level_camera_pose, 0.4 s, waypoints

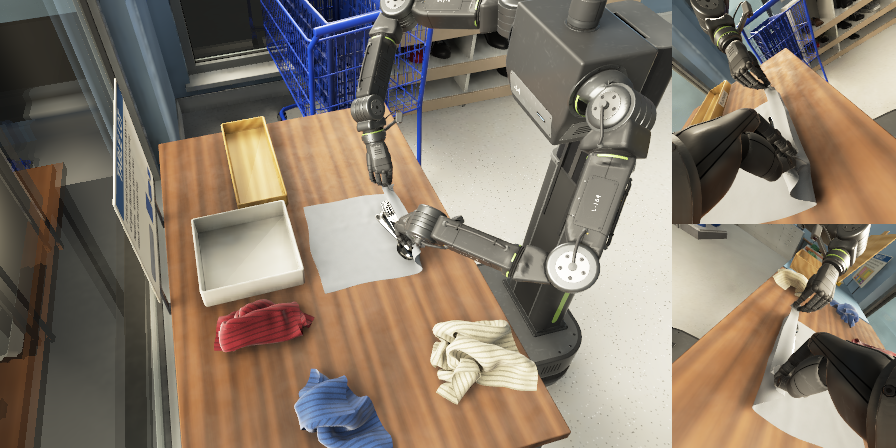R 109 1028 1097, 18 98 5, 12 3 -99, 0, tips 12 37 103, 14 43 106, 3 43 106, -10 39 102, -23 40 91. L 167 1033 887, 17 98 7, 38 0 -93, 0, tips 12 -30 103, 18 -40 105, 2 -41 107, -10 -38 102, -23 -40 92. Base. Camera 1906, -2 74 68, 100 3 0
R527757524518598505512503401000t500500500i500500500m500500500r500500500l500500500 L542758472517598507538500407000t500500500i500500500m500500500r500500500l500500500 B500500500

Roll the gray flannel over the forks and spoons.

R522759523527596507511504401000t504518491i502486494m501491495 L536759470527596509538498407000t504475488i497517492m502511494r500499500
